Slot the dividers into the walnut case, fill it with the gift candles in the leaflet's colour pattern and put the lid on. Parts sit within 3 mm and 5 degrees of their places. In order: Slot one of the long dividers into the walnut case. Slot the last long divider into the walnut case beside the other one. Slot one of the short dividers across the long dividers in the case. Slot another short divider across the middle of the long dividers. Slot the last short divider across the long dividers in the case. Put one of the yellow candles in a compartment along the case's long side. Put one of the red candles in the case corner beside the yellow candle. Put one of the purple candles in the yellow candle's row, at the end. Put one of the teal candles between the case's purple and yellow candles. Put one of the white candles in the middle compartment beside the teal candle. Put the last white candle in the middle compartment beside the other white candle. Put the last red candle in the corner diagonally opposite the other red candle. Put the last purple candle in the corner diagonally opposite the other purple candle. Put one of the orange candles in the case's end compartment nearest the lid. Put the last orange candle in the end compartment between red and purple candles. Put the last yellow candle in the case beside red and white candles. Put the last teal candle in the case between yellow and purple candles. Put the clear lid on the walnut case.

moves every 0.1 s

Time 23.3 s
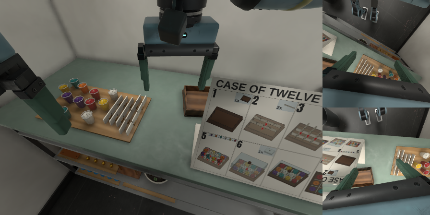C547 R508548310500600500400500497110e581507292 L450543278500600501400500497110e377508260 E499546

hold
R500496499e499508505 L500496499e501505507
R499487498e496516511 L500488499501500500500e503510516
R499480499501500500500e493515511 L500481500e506507519
R500479500e491511508 L500479500e507503517
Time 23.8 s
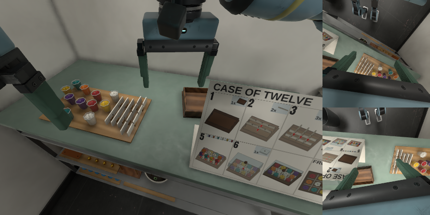C547 R508547312500600502400500497110e579517297 L450542280501600502400501497110e379516268 E499546

R500485500e491510506 L500484500e507502513
R500495501499500500500e491516506 L500493501e506507512
R500503501e491518506 L500501502499500500500e505510510
R500502501499500500500e497507502
Re500500500
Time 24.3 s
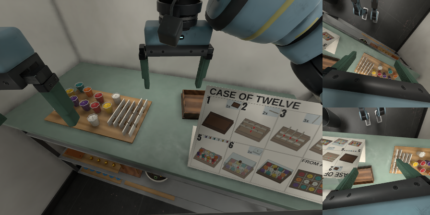C547 R508550315500600500400500497110e576529302 L450545284501600500400501497110e381524275 E499546

R500498499
hold
B500499497
B501498489
B503495478
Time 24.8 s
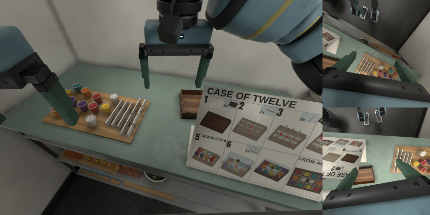C547 R508550315500600500400500497110e576528303 L450545284501600501400501497110e381524276 E499546

B504493466
B505490456
B506488447
B507487440
B508485433
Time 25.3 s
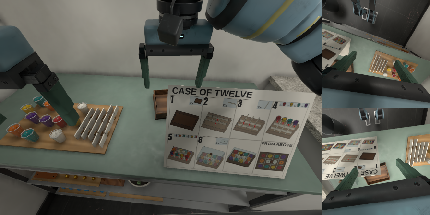C547 R508550315500600500400500497110e573528304 L450545284501600501400501497110e379524272 E499546

B508484428
B508483424
B508483421
B508482421
B508483423
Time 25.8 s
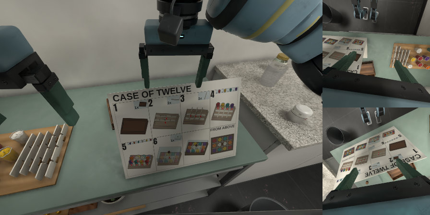C547 R508550315500600500400500497110e572528304 L450545284501600501400501497110e378524271 E499546

B508484425
B508485430
B507486436
B506487443
B506489452
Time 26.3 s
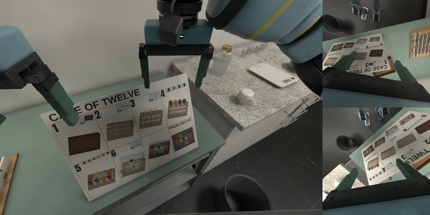C547 R508550315500600500400500497110e576528302 L450545284501600501400501497110e381524275 E499546

B505492462
B503494472
B502496482
hold
hold
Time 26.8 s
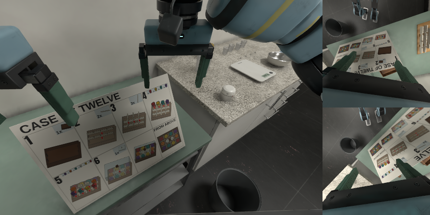C547 R508550315500600500400500497110e576528303 L450544284501600501400501497110e381524275 E499546

hold
hold
hold
hold
E510497
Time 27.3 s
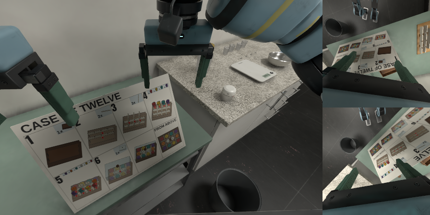C547 R508550315500600500400500497110e576528303 L450545284501600501400501497110e381524276 E499546

E534491
E567482
E599474
E618469
E620469
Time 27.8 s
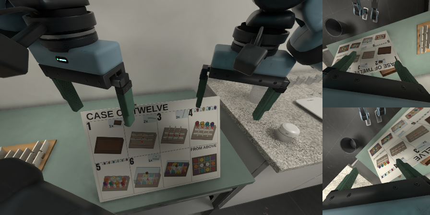C540 R543552303500600500408500539110e599531263 L477547299501600500408501539110e411526320 E523540

E605473
E575480
hold
hold
hold
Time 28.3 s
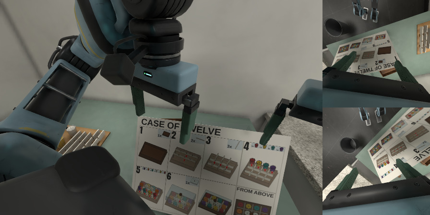C535 R564554285500600500425500567110e605533229 L500549302501600500425501566110e445528344 E542535

hold
hold
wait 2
R505506490e508495488 L491505504500498500460e484499500
R512512478e518490471 L480512510500496500460e465500498
R519517465e524485454 L467518515500494500460e446505494
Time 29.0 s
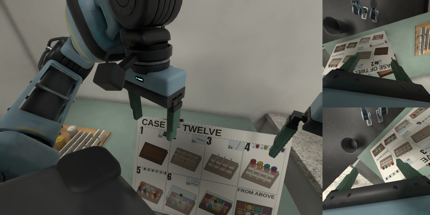C535 R568558278500600500425500567110e609531223 L495552305501600500423501563080e438528343 E542535

R523522456e525485443 L458523519500492500460e439515490
R525525450e525498440 L454526521500491500460e435524486
R526527449e522514442 L453527523499491500460
R527527449e518521443 L452527524500491501473
R527527449e514523439 L452528523500491501500
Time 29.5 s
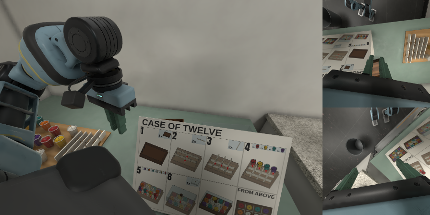C535 R580571254500600501425500567110e621533192 L472565316501600500414501551017e403541333 E542535

R527527448e508522436 L452528523500491500500
R526527449 L452527523500491500500
R525526451 L451527524500491501500
R523524456 L452528524501490501500
R518518466500500500500 L452528524501490500500e470503448
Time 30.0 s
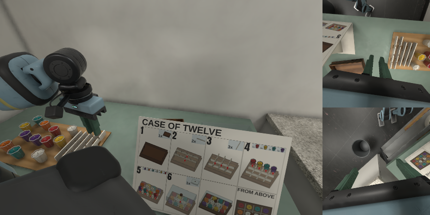C535 R594586226500600500425500567110e621544157 L443582330501600500406501533017e375551306 E542535

R512512477 L452527525500491500500e476497452
R506506489 L452529525500491500500e483497459
L456531524501491500500e488499467
L468535518501493501500e492501478
L482538510501496501500e498501491
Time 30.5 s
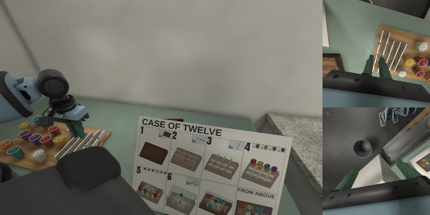C535 R597588221500600500425500567110e619546149 L421599340500600499402500519017e367550286 E542535

R501500500 L493531505e499501496
L498521502
L500514501
L501509500
L501506500
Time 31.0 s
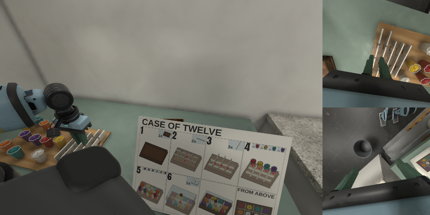C535 R597588221500600500425500567110e619546149 L419609341500600500402500519017e366550285 E542535

hold
hold
L500500500
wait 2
L501502512500501500500
L502505521
L503514519499501500500
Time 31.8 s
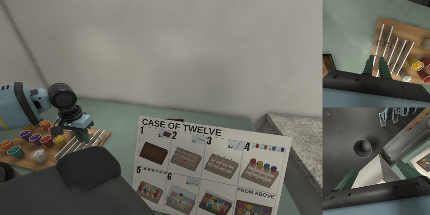C535 R597588221500600500425500567110e619546149 L420610344500600500402500520017e368550289 E542535

L501523510e503503510
L500528503
L500527501
L500521500
L500515500
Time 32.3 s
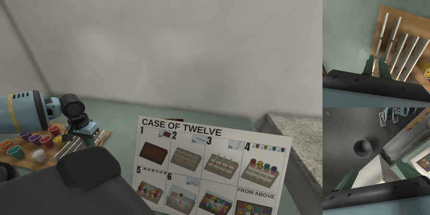C535 R597588221500600500425500567110e618546149 L420623348500600499402500520017e369550294 E542535

L500508500
L500504500
hold
hold
hold
L500500500500500499483
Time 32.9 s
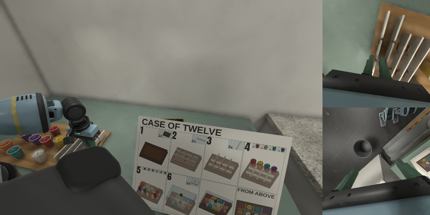C535 R597588221500600500425500567110e618546149 L420626348500600500402500520017e369550294 E542535

hold
hold
hold
hold
hold
L500488500
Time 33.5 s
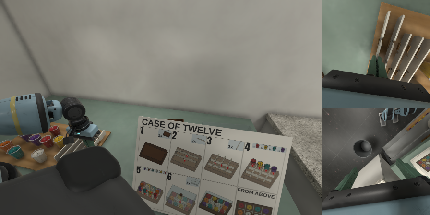C535 R597588221500600500425500567110e618546149 L420626348501600500402501520003e369550294 E542535

L500474500e497502493
L502460500e497502493
L507453503500502501500e501501503
L523463509500511501500
L541479517500521500500
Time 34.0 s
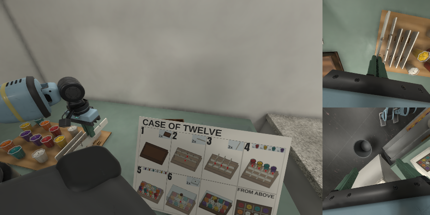C535 R597589221500600500425500567110e619546149 L427606351500600500405500531003e370551296 E542535

L552493522500525500500
L556498523500526500500
L557500523501527500500
L557499523501527500500
L557499523501527500500
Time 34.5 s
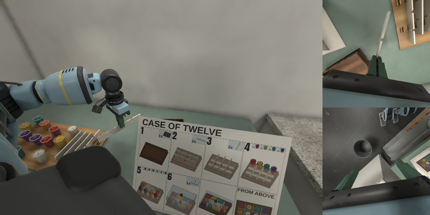C535 R597589221500600500425500567110e619546149 L458605364500600500431500573003e389550323 E542535

L557500524501527500500
L557500524501527499500
L557500523500527499500e552498530
L556500523501527500500
L555499523502526500500
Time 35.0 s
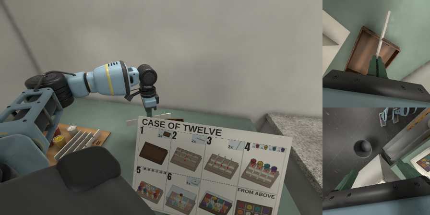C535 R597588221500600500425500567110e619546149 L485605375500600500471500596003e417550341 E542535

L547500519501522499500
L536501515501517499500
L521504510501510500500
L509507505500504500500
L503509502
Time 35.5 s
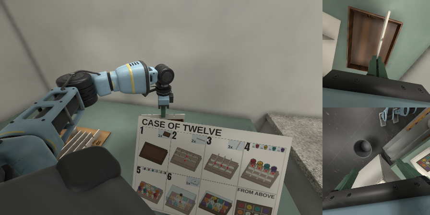C535 R597588221500600500425500567110e618546149 L502607382500600500498500600003e434551346 E542535

L501508501
L500506500501500500500
hold
L499501500
hold
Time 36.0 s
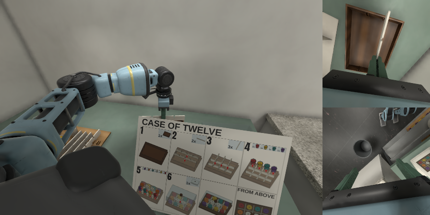C535 R597588221500600500425500567110e618546149 L502609382500600501498499600003e434552346 E542535

hold
hold
L500508500499501500500
L500516501499502500500
L500519501e504504501
L500517501
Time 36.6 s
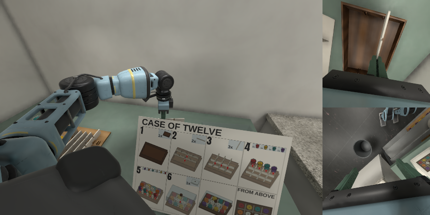C535 R597588221500600500425500567110e618546149 L502615382500600500500500600003e435554346 E542535

L500515500
L500513500499500500500
L500511500
L500512500
L500512500
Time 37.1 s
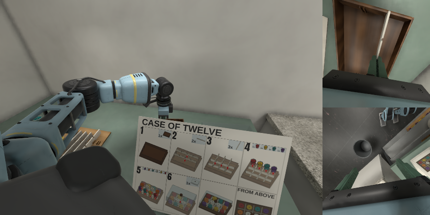C535 R597588221500600500425500567110e618546149 L502621382500600499500501600003e436556346 E542535

L500511500
L500511500
L500510500
L500506500
L500503500
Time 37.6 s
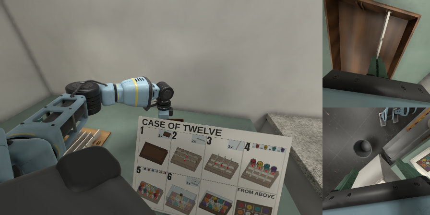C535 R597588221500600500425500567110e618546149 L502627382499600499500501600003e436558346 E542535

L500503500
hold
hold
L500502500500500499514
L500500500500500500500
hold
